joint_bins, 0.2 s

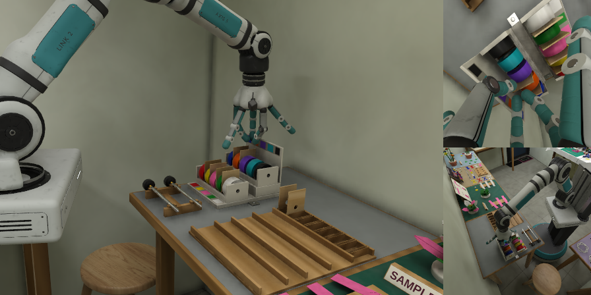R joints -28 31 84 2 60 -84, 606 297 146, 6 7 -100, -35 93 4, 13, tips 0 -15 147, 107 -35 134, 9 12 146, -9 12 146, -110 -36 132. Torso joints 593. Base. Camera 300 -808 448, 19 94 -28, 98 -18 4

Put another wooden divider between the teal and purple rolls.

144 122 138 132 125 112 23 128 128 128 129 127 127 128 128 128 128 128 128 126 128 127 128 128 128 128
